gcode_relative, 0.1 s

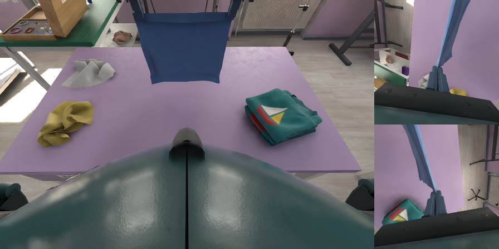R 594 -126 1123, 38 -1 -93, 93 0 38, 2. L 590 132 1122, 37 0 -93, -93 0 -37, 2. Base. Head 0 57. Camera 99 0 1310, 54 0 -84, 0 -100 0

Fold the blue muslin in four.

T1 G91 G1 X0.0 Y0.0 Z0.0 A0.0 B0.0 C0.0 S0.4
T2 G91 G1 X0.0 Y0.0 Z0.0 A0.0 B0.0 C0.0 S0.6
